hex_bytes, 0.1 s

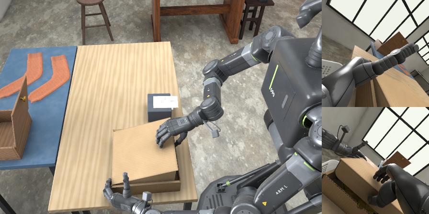R 27 961 705, -39 91 -11, -88 -40 -26, 50, tips 13 13 124, 21 78 125, 4 78 125, -12 78 121, -28 80 109. L -164 1026 584, -23 20 95, 97 0 23, 43, tips 123 -19 41, 22 -77 125, 5 -76 125, -13 -77 121, -29 -103 103. Base. Camera 1088, 0 73 69, 100 0 0

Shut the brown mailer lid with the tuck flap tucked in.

80280A804800800800A678058187FB8008008008008008008008008008008008008008008008008008008FE8008008008008008007FC7F38018067EC807800800800800800800
